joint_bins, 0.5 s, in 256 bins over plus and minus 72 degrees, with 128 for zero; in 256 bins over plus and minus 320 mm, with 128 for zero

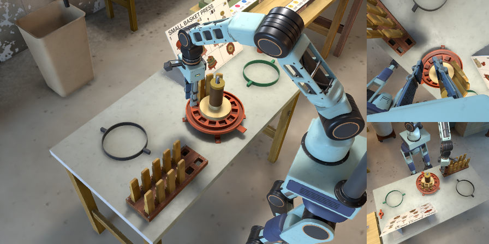R joints -32 36 -43 100 28 55 -77, 527 -4 228, 1 -1 -100, 82 -58 1, 30. Torso joints 408. Base. Camera 77 817 1176, 33 -56 -76, -87 -50 -1

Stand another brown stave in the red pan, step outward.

111 130 140 132 126 118 120 56 128 128 128 128
